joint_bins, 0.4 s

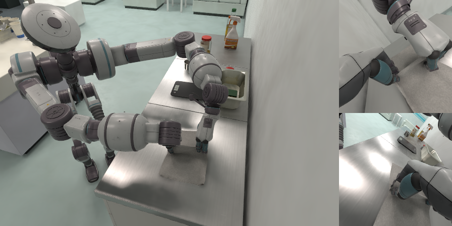R joints 127 -10 -85 45 124 -88 -82, 748 309 20, 0 0 -100, -73 68 1, 0, tips 21 46 153, 30 63 155, 5 59 153. L joints -29 118 62 85 119 -52 -29, 836 411 56, 0 0 -100, -74 67 0, 0, tips 22 -47 154, 30 -64 155, 6 -60 154. Torso joints 273. Camera 1319 -7 805, -67 36 -66, 47 88 0

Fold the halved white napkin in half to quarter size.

133 128 133 128 128 122 132 0 128 128 128 128 128 128 128 128 128 133 131 129 125 129 122 131 0 128 128 128 128 128 128 128 128 128 128
